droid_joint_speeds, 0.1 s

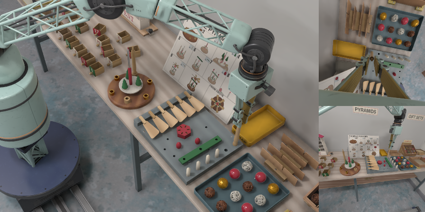R joints 76 55 50 0 75 -149, 274 -994 155, 0 1 -100, -96 29 0, 19. Torso joints 19. Base. Camera -647 -1267 1281, 54 37 -75, 56 -83 -1

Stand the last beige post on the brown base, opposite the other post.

[0.00, 0.00, 0.00, 0.00, 0.00, 0.00, 0.89, 0.000, 0.000, 0.000, 0.00]
